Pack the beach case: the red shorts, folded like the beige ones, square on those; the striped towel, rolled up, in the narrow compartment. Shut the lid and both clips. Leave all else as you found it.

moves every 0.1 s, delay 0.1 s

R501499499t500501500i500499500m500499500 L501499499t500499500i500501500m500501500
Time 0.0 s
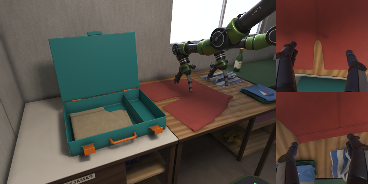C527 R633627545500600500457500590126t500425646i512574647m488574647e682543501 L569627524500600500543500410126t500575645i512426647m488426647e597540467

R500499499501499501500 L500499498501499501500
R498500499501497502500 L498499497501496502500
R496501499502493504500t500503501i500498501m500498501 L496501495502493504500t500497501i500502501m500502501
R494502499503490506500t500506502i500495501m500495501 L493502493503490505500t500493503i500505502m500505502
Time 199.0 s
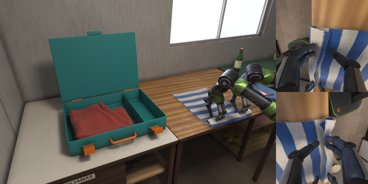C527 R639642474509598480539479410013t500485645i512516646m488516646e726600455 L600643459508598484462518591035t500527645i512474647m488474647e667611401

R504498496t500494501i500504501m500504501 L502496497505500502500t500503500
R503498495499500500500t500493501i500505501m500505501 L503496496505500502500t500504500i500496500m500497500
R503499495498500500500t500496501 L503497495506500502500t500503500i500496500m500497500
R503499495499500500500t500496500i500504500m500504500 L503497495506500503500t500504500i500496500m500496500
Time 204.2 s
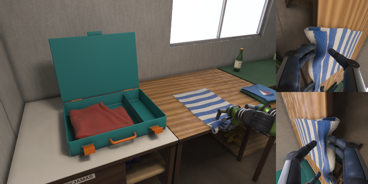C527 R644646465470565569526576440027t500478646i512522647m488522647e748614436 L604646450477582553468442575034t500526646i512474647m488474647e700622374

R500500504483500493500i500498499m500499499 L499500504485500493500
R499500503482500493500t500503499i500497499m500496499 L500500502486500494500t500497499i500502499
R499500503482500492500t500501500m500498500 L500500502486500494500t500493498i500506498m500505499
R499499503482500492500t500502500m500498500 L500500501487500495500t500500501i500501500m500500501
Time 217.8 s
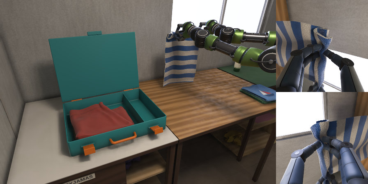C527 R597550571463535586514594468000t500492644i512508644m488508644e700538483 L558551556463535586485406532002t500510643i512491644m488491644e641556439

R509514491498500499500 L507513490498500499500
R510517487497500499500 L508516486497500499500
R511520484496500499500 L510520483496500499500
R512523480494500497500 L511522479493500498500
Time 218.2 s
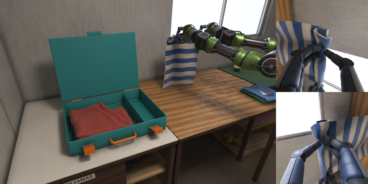C527 R598555569463538585515593465000t500492644i512508644m488508644e702552481 L559556553464538585484408535002t500510643i512491644m488491644e642562437

R513525477491500496500 L513524476491500496500
R514526474490500496500 L513525473490500495500
R514526473490500496500 L514526472490500495500
R514526473491500496500 L513526472490500496500
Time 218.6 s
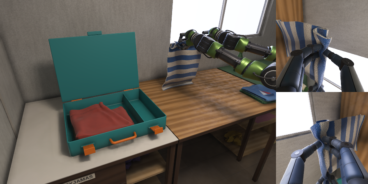C527 R601565561465547581519588457000t500492643i512508644m488508645e705565477 L562565546466547581481412544002t500509643i512491644m488490645e644573432

R513526473490500496500 L513526473490500496500
R513526474489500495500 L513526473489500496500
R513526474488500495500 L513526474489500495500
R513527475489500495500 L513526474489500495500
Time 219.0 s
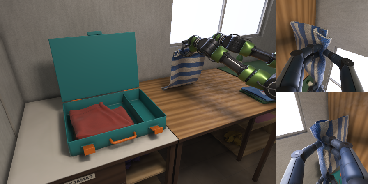C527 R606575552467558574523581446000t500492643i512508644m488508645e708575472 L566575536468559574477419554002t500509643i512490644m488490645e647583427

R513527474489500495500 L513526475489500495500
R513527474490500496500 L513527474489500495500
R513527474490500496500 L512527474489500496500
R513527475490500496500i500486494 L512527474490500496500
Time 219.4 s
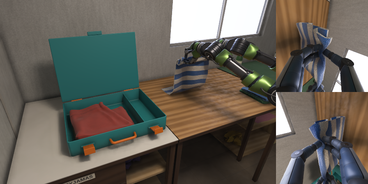C527 R610585543471570566528572436000t500492643i512508645m488508645e711580469 L571585527472570566472428564002t500509643i512490645m488490645e650589423

R513526475490500496500 L512527474490500496500
R513527474490500495500 L513526474490500496500
R513526474489500495500m500485493 L513525474489501496500
R513526474487500494500 L513526474487500495500
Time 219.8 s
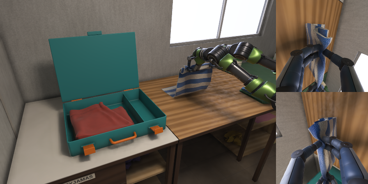C527 R614595533475578557531562428000t500493643i512508645m488509645e714586466 L575595518476579557469438572002t500509642i512490645m488490645e653594418

R512525474485500494500 L512525474485500494500t500483491
R512526474484500493500 L512525474484500493500
R513526474484500493500 L512525474484500493500
R513526474484500493500 L513525474484500493500
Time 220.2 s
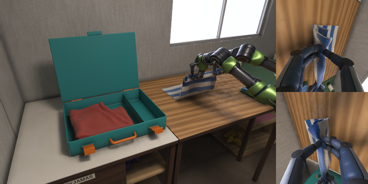C527 R618605524481588543536547419000t500493643i512508645m488509645e715588464 L579605508482588543465453581001t500508642i512490645m488490645e655597416

R513525473484500494500 L513525473484500493500
R513524473484501494500 L513525473484500493500i500515493
R513524473484500493500 L513525473484500493500
R513524474483500493500 L513524473483500493500
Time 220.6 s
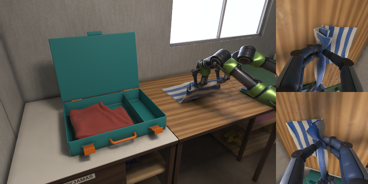C527 R622614514489596525538528412000t500493643i512508645m488509645e716589463 L583615498490596525462473588001t500508642i512489645m488489646e655598415

R513523474483500492500 L512522473483501493500
R513521475483500493500 L512520474482501493500
R512519475482500492500 L512519475482500493500
R512518476482500493500 L512517476482500493500
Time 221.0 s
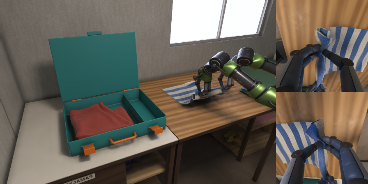C527 R627624503499600503540503408000t500493643i512509645m488509645e716589464 L588624487499600503461497592001t500507641i512489646m488489646e656598415

R511517476482500493500 L512517476482500492500
R511516476482500493500t500518490 L511516476482500492500
R511515477482500492500i500485493 L511515477482500492500
R511514478482500492500 L511514478482500493500t500485493
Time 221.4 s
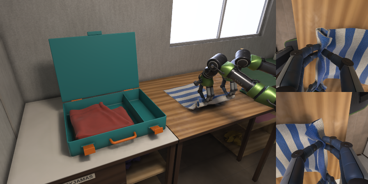C527 R630630495507598484539483410000t500494643i512509645m488509645e716588465 L591630479508598484461518590001t500506641i512488646m488489646e655597416

R511513480483500493500 L511513479483500493500
R510511482484500494500 L510511481484500494500
R509509484486500494500 L508508484486500494500i500517492
R507506487488500495500 L506505488488500495500
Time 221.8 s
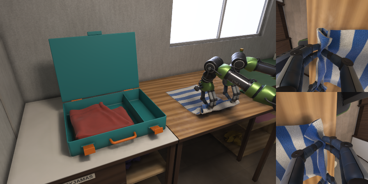C527 R634635487516591462536459417000t500494643i512509645m488509645e714585468 L595635471517591462464542584001t500506641i512488646m488488646e654594419

R506504489490500496500 L505503490490500496500m500517492
R505502492492500497500 L505502492492500497500
R504501495494500498500 L504501494494500498500
R503500497 Li500518492
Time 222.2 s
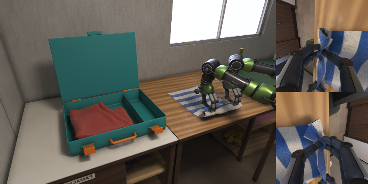C527 R636637483521585452534448422000t500494642i512509645m488509645e713583469 L596637467521585452467552578000t500505641i512487646m488488646e653593421

R503500499498500499500 L502500498498500499500
R502499499
hold
hold
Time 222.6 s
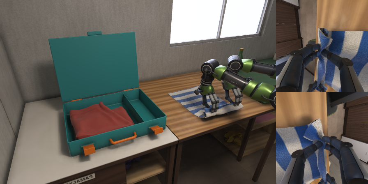C527 R636637482522583449533445424000t500494642i512509645m488509645e712582470 L597637466522583449467555577000t500505641i512487646m488488646e652592421

hold
hold
hold
R503498500
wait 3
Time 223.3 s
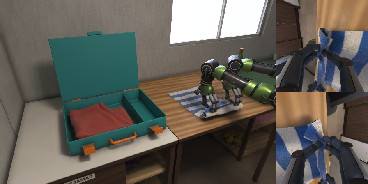C527 R636637482522583450533445424000t500494642i512509645m488509645e712582470 L597637466522583449467555577000t500505641i512487646m488488646e652592421

R501501499 L501500500499500500500
R501504499499500500500 L501503500
R502507500497500499500 L501506500497500499500
R502509501496500499500 L501509500497500499500
R502509501497500499500 L501510501497500499500
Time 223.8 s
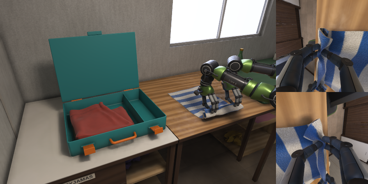C527 R636638482523583448533444424000t500494642i512509645m488509645e712581470 L597638466523582448468557576000t500505641i512487646m488488646e652591422

R501510501 L501510501
R501509502 L500509502
R500509504 L500508503
R500507504501500501500 L500506504501500500500
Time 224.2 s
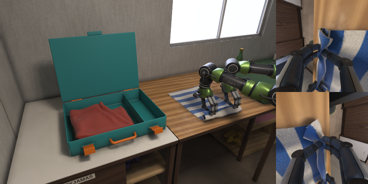C527 R636642483524581446532441426000t500494642i512509645m488509645e710578471 L596643467524581446468559574000t500505641i512487647m488488646e651589423

R500505504 L500505504
L500502503501500501500
L501500501
R502499500
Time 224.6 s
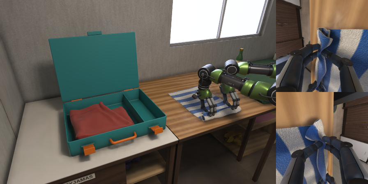C527 R635644484523581447533442425000t500494642i512509645m488509645e710577472 L596644468524581447468559575000t500505641i512487647m488488646e650588424

hold
hold
R502499499502500501500 L501499499502500501500
R502498499505500502500t500516492i500486494m500486494 L501498499505500502500
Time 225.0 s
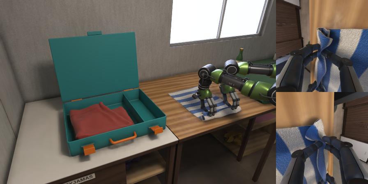C527 R635644484523582447533442425000t500494642i512509645m488509645e710577472 L596644468523581447468558575000t500505641i512487647m488488646e651589424

R503498498508500503500t500513494i500489495m500488495 L502497498508500503500
R503497497510500504500t500512495i500490496m500489496 L503497497510500504500t500488494i500517492m500516492
R503497497511500505500t500508497i500493497m500492497 L502497497511500505500t500490496i500515494m500514494
R503497498512500506500t500499500i500499499m500499499 L502497497512500505500t500491496i500514494m500513494
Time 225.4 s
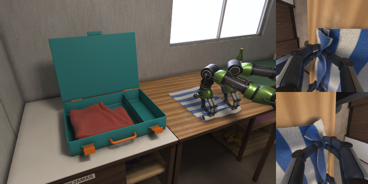C527 R635644484520587455535451420000t500494643i512509646m488509646e713583469 L596644468520587455466549580001t500505641i512487646m488488646e653594420

R503497498513500506500t500493502i500503500m500503500 L502497498512500505500t500494499i500511496m500510496
R503497498513500505500t500491503i500504501m500505501 L502497498512500505500t500503502i500504498m500503498
R502498498512500505500t500491502i500504501 L502498498512500505500t500509504i500499500m500498500
R502498498512500505500t500493501i500505501m500505501 L502498498513500506500t500511503i500497500m500496500
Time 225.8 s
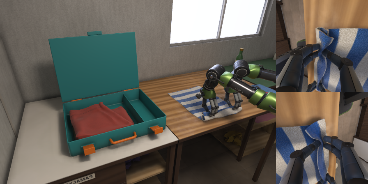C527 R636643484513594469538466414009t500487645i512513646m488513647e718591464 L596644468514594469463534586004t500508643i512487647m488488646e658601414

R502499498512500505500t500497500i500503500m500503500 L502499498513500505500t500510502i500496500m500495500
R502498499512500505500t500497500i500504500m500504500 L502498499512500505500t500509501i500496500m500495500
R502499499512500506500 L502498499512500505500t500504500
R502499499513500506500t500497500i500504500m500503500 L502499499512500506500t500502500i500496500m500496500
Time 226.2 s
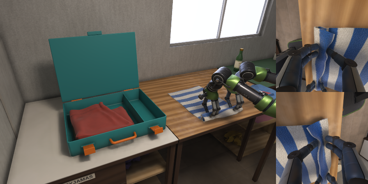C527 R636643484507598483539482410019t500481646i512517647m488517647e722596459 L596643468508598483461518590021t500521646i512483647m488483646e662606407

R502499499513500506500m500503500 L502499499512500506500
R502499499512500505500t500497500i500503500m500503500 L501499499512500505500t500501500i500497500m500497500
R501499499510500504500 L501499499510500504500
R501500499508500503500 L501499499508500503500t500501500
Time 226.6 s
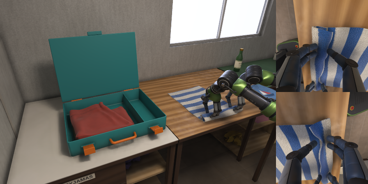C527 R636643484500600498540498408025t500478646i512521647m488521647e727601455 L596643468501600498461502592025t500522646i512479647m488479646e667611401

L501499500505500502500
L501499500
hold
hold
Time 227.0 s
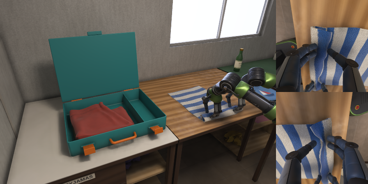C527 R636643484498600504540504408027t500477646i512521647m488521647e728602453 L596643468499600504461496592027t500522646i512479647m488478647e669613398

R502499500502500501500t500499500i500501500m500501500 L502499499502500501500t500501500i500499500m500499500
R502498499505500502500t500498500i500503500m500503500 L502498499505500502500t500503500i500497500m500498500
R502498498508500504500 L503498497508500504500m500498500
R502498497511500505500t500497500i500503500m500503500 L503497496511500505500t500503500i500497500m500497500
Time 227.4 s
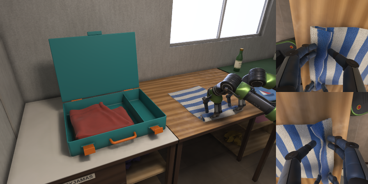C527 R636643484496600509540509409031t500476646i512523647m488523647e730604452 L596643467497600509461491592031t500525646i512477647m488477647e671614396

R503498496512500506500i500503500m500503500 L503497495512500505500t500502500m500497500
R503498495513500505500i500502500 L503497495512500505500i500498500
R504498494511500505500 L503498494511500505500
R504499493509500504500 L504498492509500504500
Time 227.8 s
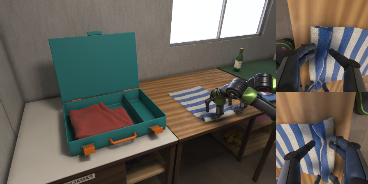C527 R636642483491597521539523411035t500473646i512525647m488526647e733606449 L597642466492597521462477590035t500526646i512475647m488474647e676616392

R505499492508500504500i500501500 L504498491508500504500
R505499492506500503500 L505498491506500503500
R505499491 L505499491
R505499492500500500500t500499500 L505498492500500500500t500501500
